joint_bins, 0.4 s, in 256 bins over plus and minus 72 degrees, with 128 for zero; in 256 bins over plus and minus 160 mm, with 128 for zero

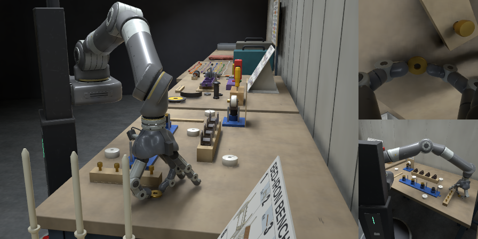R joints 80 64 -19 55 -1 74 -137, 75 -728 12, 0 0 -100, 95 32 0, 28, tips 0 -28 158, 30 117 163, 0 23 159, -30 118 163. Torso joints 767. Base. Camera -207 -1558 443, 37 89 -26, 92 -39 -1

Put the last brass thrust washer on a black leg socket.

121 106 125 156 129 122 139 22 128 131 127 128 121 132 128 124 127 128 119 134 128 128 128 128
